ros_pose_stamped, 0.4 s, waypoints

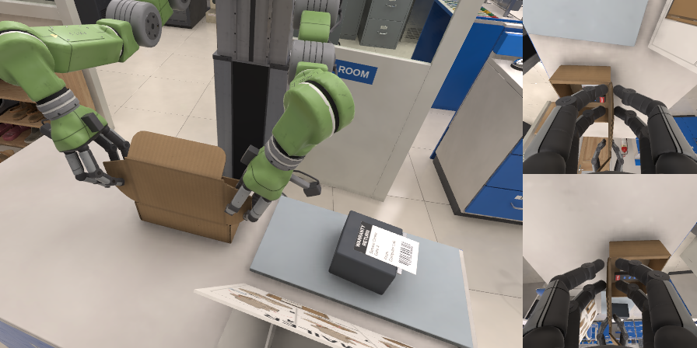R 563 -112 134, 1 40 -92, -100 2 0, 15, tips 18 -15 146, 18 16 146, -18 16 146, -18 -14 147. L 568 154 136, -1 -40 -92, 100 -2 0, 6, tips 18 12 147, 18 -11 147, -18 -14 147, -18 13 147. Base. Camera 933 253 573, -72 -13 -68, -24 97 6
right_pose: {position: {x: 0.5630, y: -0.1120, z: 0.1341}, orientation: {x: -0.684, y: 0.700, z: 0.143, w: 0.148}}
right_gripper: {position: 0.0146}
right_thumb: {thumb_x: 0.0180, thumb_y: -0.0149, thumb_z: 0.1461}
right_index: {index_x: 0.0184, index_y: 0.0157, index_z: 0.1464}
right_middle: {middle_x: -0.0184, middle_y: 0.0159, middle_z: 0.1464}
right_ring: {ring_x: -0.0184, ring_y: -0.0137, ring_z: 0.1465}
left_pose: {position: {x: 0.5675, y: 0.1538, z: 0.1362}, orientation: {x: 0.698, y: 0.686, z: -0.146, w: 0.145}}
left_gripper: {position: 0.0063}
left_thumb: {thumb_x: 0.0181, thumb_y: 0.0118, thumb_z: 0.1465}
left_index: {index_x: 0.0184, index_y: -0.0105, index_z: 0.1471}
left_middle: {middle_x: -0.0184, middle_y: -0.0137, middle_z: 0.1467}
left_ring: {ring_x: -0.0184, ring_y: 0.0134, ring_z: 0.1465}
base: {forward: 0.0000, left: 0.0000, turn_left: 0.000}

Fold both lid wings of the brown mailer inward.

right_pose: {position: {x: 0.5630, y: -0.1119, z: 0.1341}, orientation: {x: -0.684, y: 0.700, z: 0.144, w: 0.148}}
right_gripper: {position: 0.0015}
right_thumb: {thumb_x: 0.0180, thumb_y: -0.0084, thumb_z: 0.1461}
right_index: {index_x: 0.0184, index_y: 0.0083, index_z: 0.1464}
right_middle: {middle_x: -0.0184, middle_y: 0.0085, middle_z: 0.1464}
right_ring: {ring_x: -0.0184, ring_y: -0.0058, ring_z: 0.1466}
left_gripper: {position: 0.0000}
left_thumb: {thumb_x: 0.0181, thumb_y: 0.0093, thumb_z: 0.1468}
left_index: {index_x: 0.0184, index_y: -0.0045, index_z: 0.1471}
left_middle: {middle_x: -0.0184, middle_y: -0.0058, middle_z: 0.1467}
left_ring: {ring_x: -0.0184, ring_y: 0.0056, ring_z: 0.1466}
base: {forward: 0.0000, left: -0.0001, turn_left: 0.000}
